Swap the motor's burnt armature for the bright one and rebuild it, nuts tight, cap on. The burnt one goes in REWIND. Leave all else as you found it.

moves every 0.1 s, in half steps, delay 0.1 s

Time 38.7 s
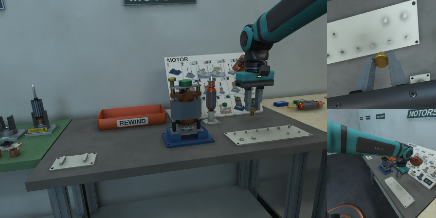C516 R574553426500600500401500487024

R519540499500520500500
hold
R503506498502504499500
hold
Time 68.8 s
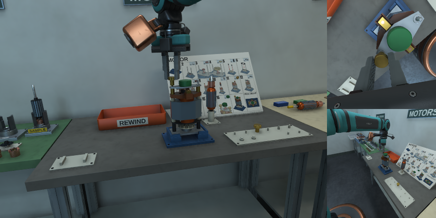C516 R505520420500600500595500468023

R500498497499398498500
R500498497499442498500
hold
hold
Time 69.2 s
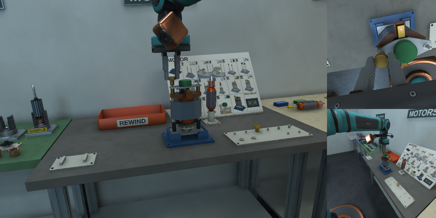C516 R505520420500600500597500523023

hold
hold
R500498497500546500510
R500498497500592500500
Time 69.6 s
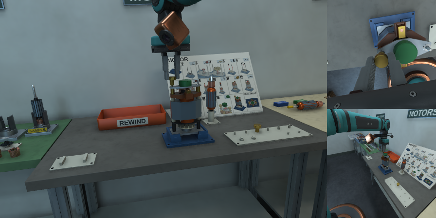C516 R505520420500600500597500524024

R502498499500630500500
R502498499500642500500
R502498499500644500500
R502498499500644500500
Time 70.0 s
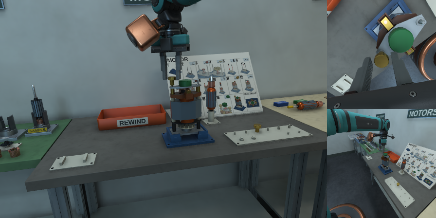C516 R505520420500600500594500467033

R502496499501646502500
R502496499501646502500
R502496499501646502500
R500498497500644500500
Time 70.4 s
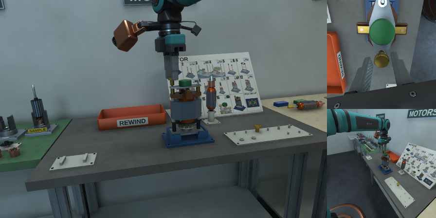C516 R505520420500600500531500405033

R500498497500644500500
R500498497502644499500
R502498499502644499500
R502498499502646499500
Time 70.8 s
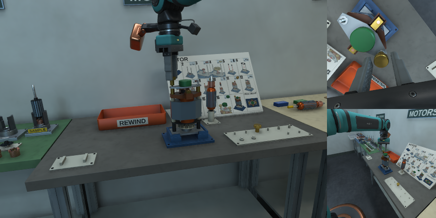C516 R505520420500600499462499408033

R502498499502646499500
R502498499502646499500
R500496497502644499500
R500498497500644500500
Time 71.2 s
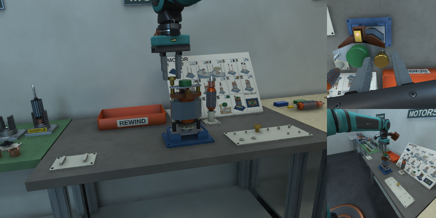C516 R505520420500600500403500475033

R500498497500644500500
R502498499500646500500
R502498499500646500500
R502498499500646500500
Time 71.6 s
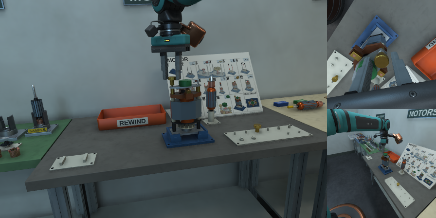C516 R505520420500600500415500553033

R502498499499644498500
R502498499499644498500
R500498500499644498500
R499498498500630500479
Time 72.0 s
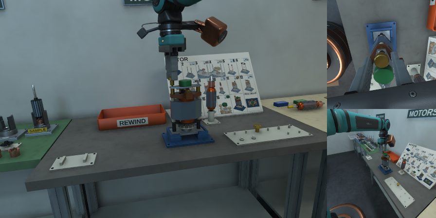C516 R505520420500600500480500598033

R500496497500556500500
R500496497500470500500
R502496499500402500500
R502496499500372500500
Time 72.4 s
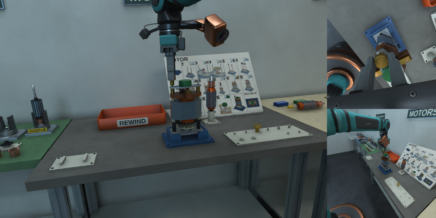C516 R505520420500600500506500600023

R502496499500362500500
R502496499500360500500
R502496499500360500500
R502496499500360500500
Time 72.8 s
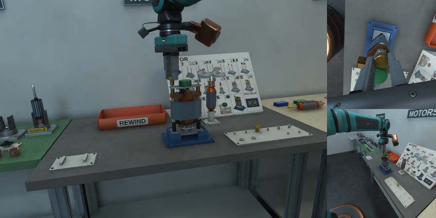C516 R505520420500600500436500577023

R502496499500360500500
R502494499500360500500
R502494499500362500500
R502494499501362502500
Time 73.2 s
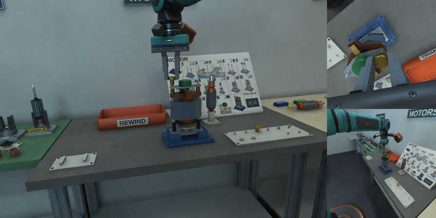C516 R505520420500600499400500509023

R502492499501362502500
R502494499501368502500
R502494499501404502500
R500496497500446500500
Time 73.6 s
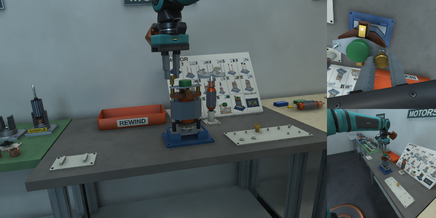C516 R505519420500600500422500438023

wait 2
R502498499
hold
R502490499501502502500
R502476499501508502500
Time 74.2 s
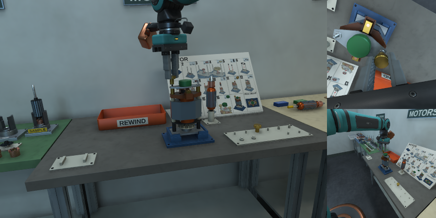C516 R505519420500600500432500427023

R512454499500516500500
R532434499500528500500
R563428502500536500500
R596436503500544500500
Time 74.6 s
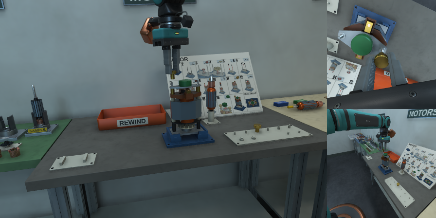C516 R506514420500600500427500432023

R620460505500548500500
R631492504500550500500
R630528505500550500500
R621558504500550497500
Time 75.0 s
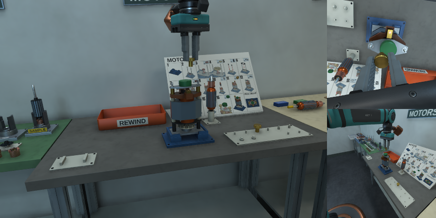C516 R520506421499600500414499450023

R608584503500550497500
R594604501500550497500
R582614500502550499500
R569622500502550499500
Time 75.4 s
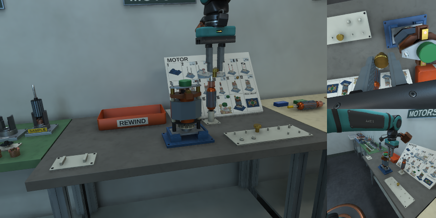C516 R539516422499600500403499476023

R559628500502550499500
R550630501500550500500
R544632500500548500500
R537630500500548500500
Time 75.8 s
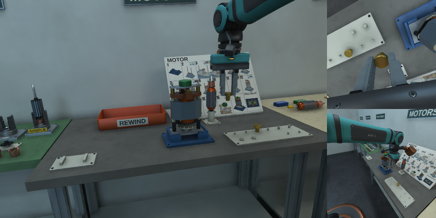C516 R551538422499600500400499508023

R529616499500542497500
R520592498500534497500
R512560496502522499500
R506530498500512500500
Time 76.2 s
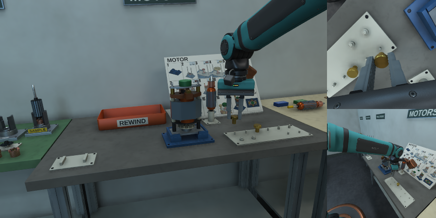C516 R557558423500600500405500532023

hold
hold
hold
hold
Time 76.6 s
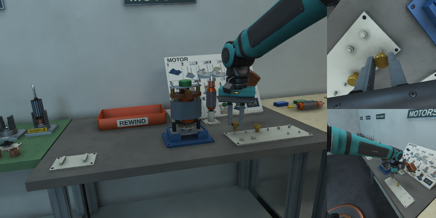C516 R557562423500600500407500537023

R498506497
R498514497
R499522496
R500522497
R500516497
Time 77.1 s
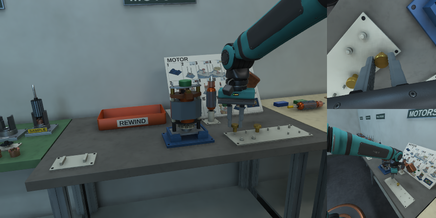C516 R557564423500600500407500537023

hold
hold
hold
R499498498502500499511
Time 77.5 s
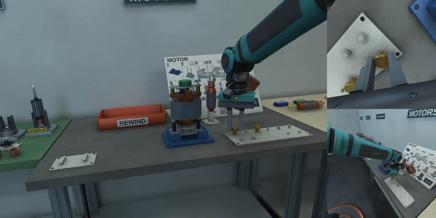C516 R557567423500600500407500537023

hold
hold
hold
hold
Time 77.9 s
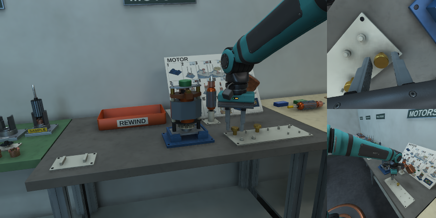C516 R557567423500600500407500537034

hold
R502484499500506500500
R500468497500512500521
R496438498500524500500
R486412498500534500500
R476394498500542500500
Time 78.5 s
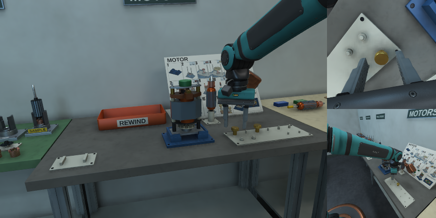C516 R557563423500600500409500542055

R466386497501546502500
R459386498500546500500
R452388498500546500500
R444390498500548500500
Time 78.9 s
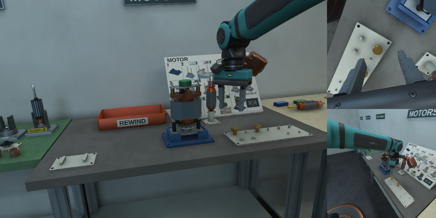C516 R552546422500600500422500563055

R439394497500548500500
R430398496498548501500
R422406497498546501500
R412418497498546501500
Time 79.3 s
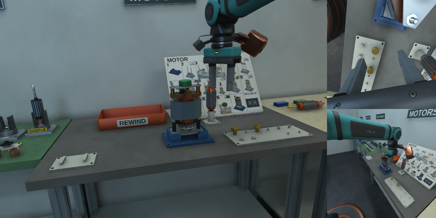C516 R543529422501600501442500581055

R402434497500546500500
R396460496501546502500
R396484496501544502500
R413504496500536503500
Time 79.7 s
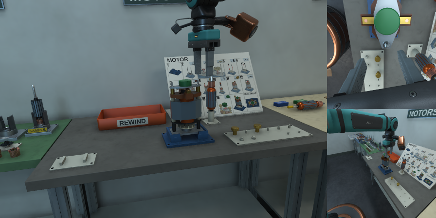C516 R528517422501600500465500594055

R436512497498528501500
R466510497
R484506499
hold
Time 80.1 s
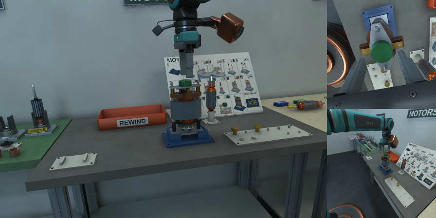C516 R516519422500600500482500598055

hold
hold
R502506499
R500518497
R500532497
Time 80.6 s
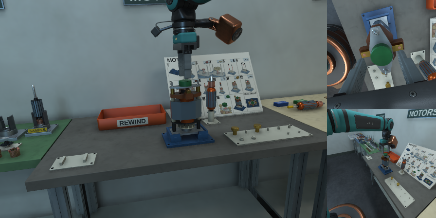C516 R515519422500600500483500598055

R500538497
R502536499
R502526499
hold
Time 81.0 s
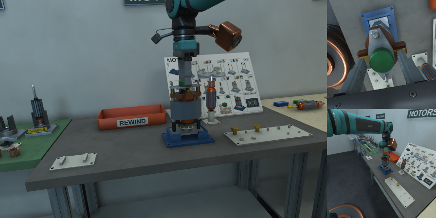C516 R515524422500600500483500598055

hold
hold
R500498497500502500460
R500498497500502500460
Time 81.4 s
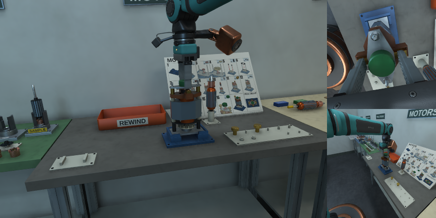C516 R515527422500600500483500598055

R500498497500500500460
R502498499500500500490
R502498499500500500490
R502498499500500500490
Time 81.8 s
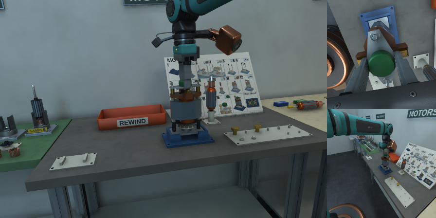C516 R515527422500600500483500599043

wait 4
R500488497
R500476497
R500458497
R498444497
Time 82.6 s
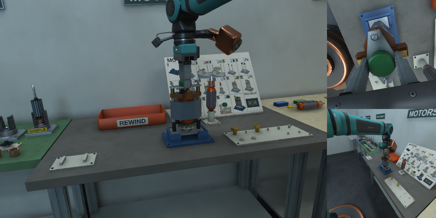C516 R515526422500600500483500599043

R485440493
R468448486
R439466477
R415484467
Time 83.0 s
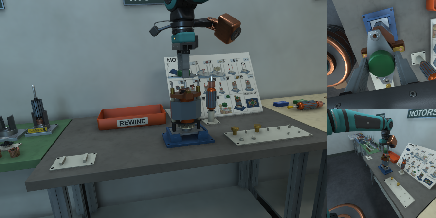C516 R513518421500600500483500599043

R396504459
R390520456
R388532457
R388542457
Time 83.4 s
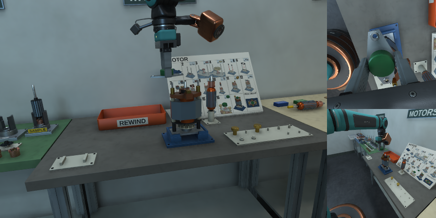C516 R499517416501600500483500599043

R391548458
R394552458
R396556459
R398562460
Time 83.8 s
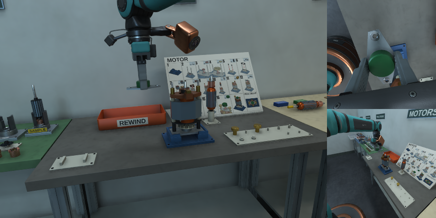C516 R481525409501600500483500599043

R399564459
R400568461
R403570461
R404572463
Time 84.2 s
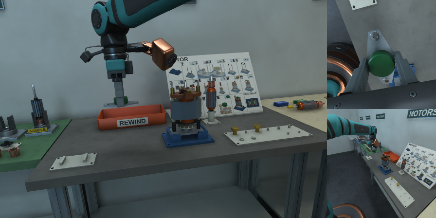C516 R464535403501600500483500599043

R407574463
R408574465
R413576464
R415574467
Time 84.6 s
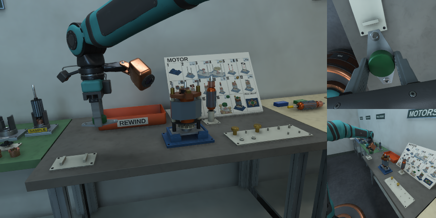C516 R450546398501600500483500599043

R422572470
R429568473
R445554478
R461538484
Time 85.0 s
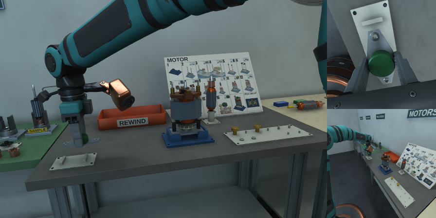C516 R435560392501600500483500599043

R480518490
hold
hold
hold
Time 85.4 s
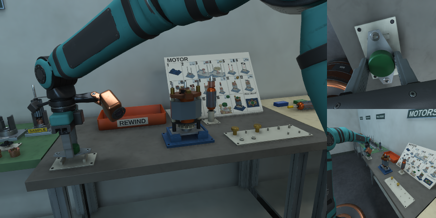C516 R429565390500600500483500599043

hold
hold
R503496500
R504496502
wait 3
R503506500
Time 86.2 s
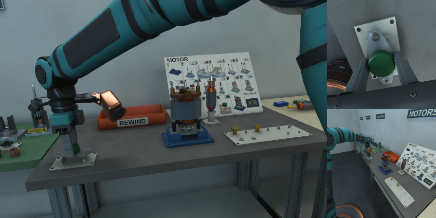C516 R430565390500600500483500599043

R503516500
R503520500
R502518499
hold
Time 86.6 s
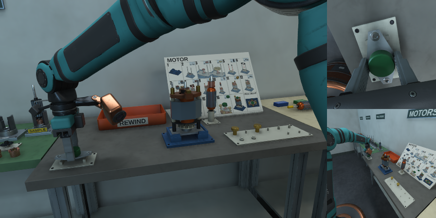C516 R430568391500600500483500599043

R502502499
hold
hold
R503498500501500502510
hold
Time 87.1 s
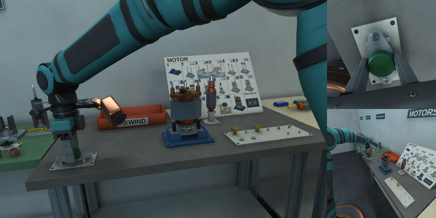C516 R429569391500600500483500599043

hold
hold
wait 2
R502480499
R504460499500498500500
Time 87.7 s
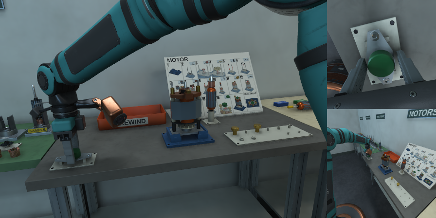C516 R430569391500600500483500599053

R511430502500488500500
R523410505500476500472
R544404510500462500500
R562408514500454500500
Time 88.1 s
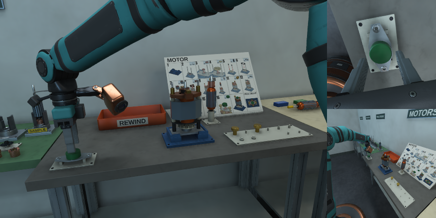C516 R431559391500600500475500597038

R578418520500450500500
R590428522500450500500
R596436524500450500500
R599442525500450500500
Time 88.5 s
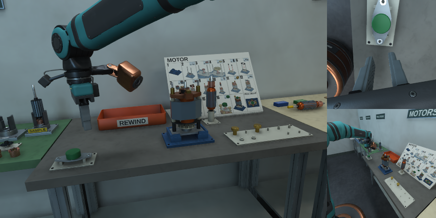C516 R443547394500600500450500587025

R602446525502450499500
R605450526502450499500
R606452527502452499500
R606454527500450500500
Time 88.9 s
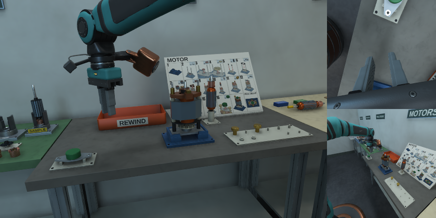C516 R459538399500600500428500569025

R606456527500450500500
R607458526500450500500
R607462526502450499500
R610462527502450499500
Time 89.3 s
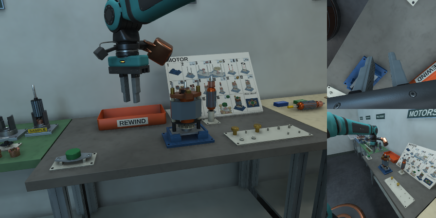C516 R476532403500600500411500546025

R611466528502450499500
R611468528500450500500
R610472527500450500500
R609472528500450500500
